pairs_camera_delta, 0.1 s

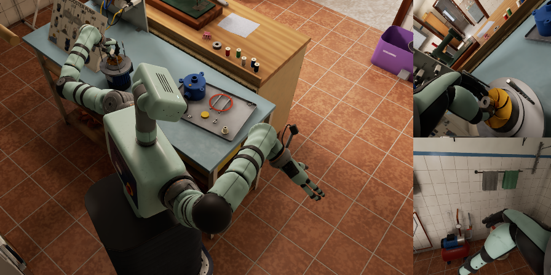R 305 124 1124, 68 30 67, 26 75 -61, 81, tips 13 -10 103, 18 89 104, 3 90 105. L -448 -397 1890, -1 63 78, -55 65 -53, 22, tips 13 -22 104, 19 -56 105, 5 -57 104. Base. Camera 1438, 1 -62 -79

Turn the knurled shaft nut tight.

R: position x=+1 y=+0 z=+1 rotation rx=+0.0 ry=-0.1 rz=+0.1 index index_x=+0 index_y=+0 index_z=+0 | L: position x=+1 y=+1 z=+1 rotation rx=+0.7 ry=-16.6 rz=-21.3 grip=+2 thumb thumb_x=+0 thumb_y=+1 thumb_z=+0 index index_x=+0 index_y=-1 index_z=+0 middle middle_x=+0 middle_y=-2 middle_z=+0 | base forward=+0 left=+0 turn_left=+0.0
